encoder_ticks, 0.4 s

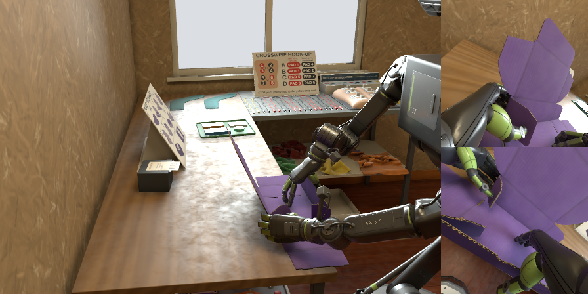R joints 31 15 -51 109 13 -100 53, 423 -42 788, -18 -1 -98, 98 0 -18, 96, tips 18 -9 122, 21 104 125, 4 107 125, -13 107 122, -28 104 102. L joints 53 45 -86 78 17 17 123, 552 101 814, 1 -94 -35, -100 0 0, 52, tips 15 -12 125, 21 -79 125, 4 -79 126, -13 -80 122, -27 -81 110. Torso joints 393. Base. Camera 802 1171 1447, -8 -93 -36, -100 9 -2
2400,2219,1472,3288,2194,908,2652,96,18,-9,122,21,104,125,4,107,125,-13,107,122,-28,104,102,2649,2559,1066,2932,2236,2240,3453,52,15,-12,125,21,-79,125,4,-79,126,-13,-80,122,-27,-81,110,393,0,0,2048

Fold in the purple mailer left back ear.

2397,2216,1477,3262,2220,909,2642,96,19,-8,122,21,106,125,6,105,127,-13,106,121,-28,105,103,2648,2557,1069,2936,2237,2233,3451,42,15,-13,125,21,-74,125,4,-62,125,-13,-63,121,-28,-68,109,392,0,0,2048
